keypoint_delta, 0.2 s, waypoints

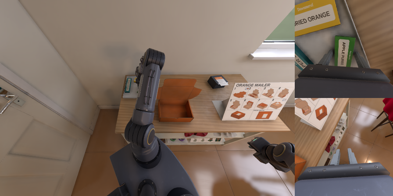R 514 521 80, 41 88 24, 50 0 -86, 24. L -47 707 630, 0 100 0, 85 0 -53, 72. Base. Head 57 53. Camera 727, 0 80 60, 100 0 0

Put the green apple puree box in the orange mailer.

R500500500 L500499499481501512520501488 B500500500 E500500
